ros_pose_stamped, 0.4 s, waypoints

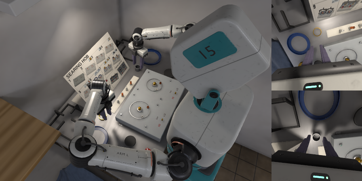R 596 -293 52, 0 0 -100, -99 10 0, 54. L 480 152 109, 0 0 -100, 1 -100 0, 27. Base. Camera 53 452 1032, 35 -46 -81, -80 -60 -1
right_pose: {position: {x: 0.5961, y: -0.2934, z: 0.0516}, orientation: {x: 0.670, y: -0.743, z: -0.003, w: 0.001}}
right_gripper: {position: 0.0540}
left_pose: {position: {x: 0.4804, y: 0.1515, z: 0.1086}, orientation: {x: 1.000, y: 0.007, z: -0.001, w: 0.002}}
left_gripper: {position: 0.0269}
base: {forward: 0.0000, left: 0.0000, turn_left: 0.000}

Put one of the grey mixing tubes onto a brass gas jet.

right_pose: {position: {x: 0.5983, y: -0.2938, z: 0.0242}, orientation: {x: 0.669, y: -0.743, z: 0.000, w: -0.001}}
left_pose: {position: {x: 0.4802, y: 0.1511, z: 0.1088}, orientation: {x: 1.000, y: 0.007, z: 0.002, w: 0.000}}
base: {forward: -0.0001, left: 0.0000, turn_left: 0.000}
